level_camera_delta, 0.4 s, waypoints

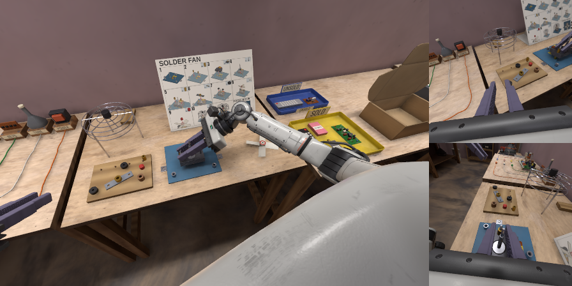R -119 494 395, -81 56 -19, -23 0 97, 24. L -439 419 190, 3 57 82, 100 0 -4, 24. Base. Head -30 48. Camera 565, 0 74 67, 100 0 0

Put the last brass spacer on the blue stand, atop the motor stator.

R491455506500503498500 L500500500 B500500500
